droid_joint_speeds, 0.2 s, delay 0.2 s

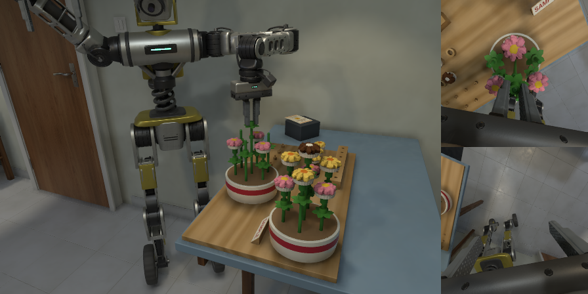R joints -25 141 52 80 -46 108 -149, 401 -268 552, 0 0 -100, 0 -100 0, 110. L joints 95 47 -92 92 -87 91 51, 484 238 263, 0 0 -100, 11 -99 0, 16. Torso joints 473. Base. Camera 1354 -16 572, -90 16 -40, 19 98 -4

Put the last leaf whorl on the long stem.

[0.00, 0.00, 0.00, 0.01, 0.00, 0.00, 0.00, 0.00, -0.11, -0.01, -0.04, -0.01, -0.08, -0.12, 0.00, 0.90, 0.000, 0.000, 0.000, 0.00]
